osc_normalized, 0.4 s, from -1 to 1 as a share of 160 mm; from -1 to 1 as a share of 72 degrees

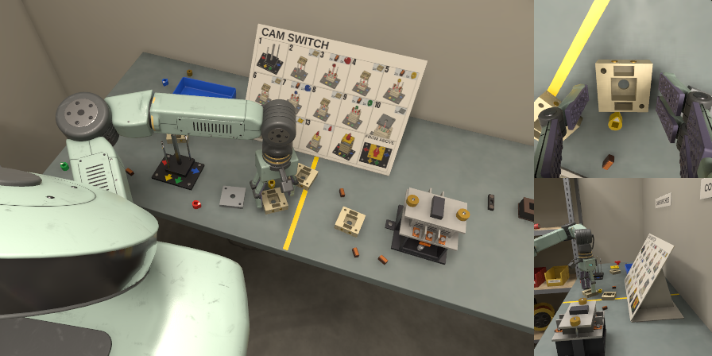R 600 -172 40, 0 0 -100, -43 90 0, 72. Base. Camera 24 -224 885, 59 7 -80, 16 -99 2

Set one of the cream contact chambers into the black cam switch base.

[0.001, 0.004, -0.053, 0.000, 0.000, -0.007, 0.11, 0.000, 0.000, 0.000]
